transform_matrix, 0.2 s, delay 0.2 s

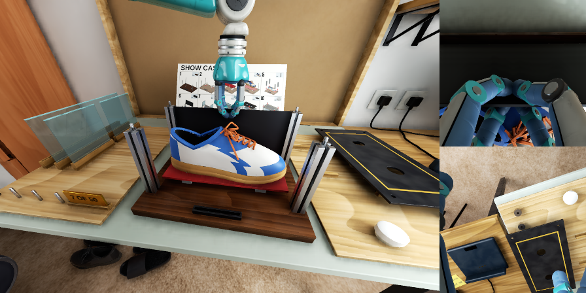R 362 -334 312, 1 0 -100, 69 73 1, 126, tips 0 -71 123, 96 0 108, 0 71 123, -96 0 109. L 500 192 165, -2 0 -100, 89 -46 -1, 2, tips 0 7 122, 8 0 123, 0 -8 123, -8 0 122. Base. Head 28 32. Camera 157 42 292, 76 39 -52, 46 -89 0
right matrix: -0.725 0.688 0.010 0.362 0.688 0.725 0.002 -0.334 -0.006 0.008 -1.000 0.312; gripper: 0.126; thumb: 0.000 -0.071 0.123; index: 0.096 0.000 0.108; middle: 0.000 0.071 0.123; ring: -0.096 0.000 0.109
left matrix: 0.455 0.890 -0.017 0.500 0.890 -0.456 0.000 0.192 -0.008 -0.015 -1.000 0.165; gripper: 0.002; thumb: 0.000 0.007 0.122; index: 0.008 0.000 0.123; middle: 0.000 -0.008 0.123; ring: -0.008 0.000 0.122
base: 0.000 0.000 0.000
head: 0.480 0.551

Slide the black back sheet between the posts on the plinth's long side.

right matrix: -0.725 0.688 0.010 0.362 0.688 0.725 0.002 -0.334 -0.006 0.009 -1.000 0.312; index: 0.096 0.000 0.109; ring: -0.095 0.000 0.109
left matrix: 0.455 0.890 -0.016 0.500 0.891 -0.455 0.000 0.193 -0.007 -0.014 -1.000 0.159; gripper: 0.000; thumb: 0.000 -0.011 0.109; index: -0.021 -0.001 0.099; middle: 0.000 0.021 0.099; ring: 0.019 -0.001 0.101
head: 0.478 0.550
